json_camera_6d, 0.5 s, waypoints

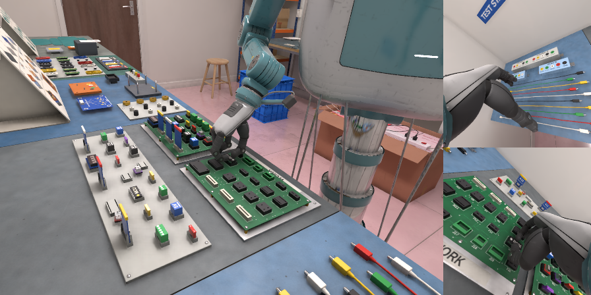R 16 29 674, -2 90 44, -83 22 -51, 3, tips 18 34 106, 19 58 108, 6 45 64. L 302 -39 212, -5 88 47, 40 -41 82, 96, tips 15 12 123, 21 -106 124, 4 -106 125. Base. Camera 356, 5 -88 -47
{"right": {"position": [0.016, 0.029, 0.674], "rotation": [0.553, 0.376, -0.743, -0.833, 0.223, -0.507], "gripper": 0.003, "thumb": [0.018, 0.034, 0.106], "index": [0.019, 0.058, 0.108], "middle": [0.006, 0.045, 0.064]}, "left": {"position": [0.302, -0.039, 0.212], "rotation": [-0.914, -0.232, 0.332, 0.401, -0.408, 0.820], "gripper": 0.096, "thumb": [0.015, 0.012, 0.123], "index": [0.021, -0.106, 0.124], "middle": [0.004, -0.106, 0.125]}, "base": [0.000, 0.000, 0.000]}

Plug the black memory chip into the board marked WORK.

{"right": {"position": [0.016, 0.039, 0.681], "rotation": [0.553, 0.379, -0.742, -0.833, 0.229, -0.504], "gripper": 0.000, "thumb": [0.020, 0.051, 0.097], "index": [0.022, 0.041, 0.097], "middle": [0.006, 0.045, 0.063]}, "left": {"position": [0.301, -0.038, 0.212], "rotation": [-0.914, -0.232, 0.332, 0.401, -0.409, 0.819], "gripper": 0.096, "thumb": [0.015, 0.012, 0.123], "index": [0.021, -0.106, 0.124], "middle": [0.004, -0.106, 0.125]}, "base": [0.000, 0.000, 0.000]}
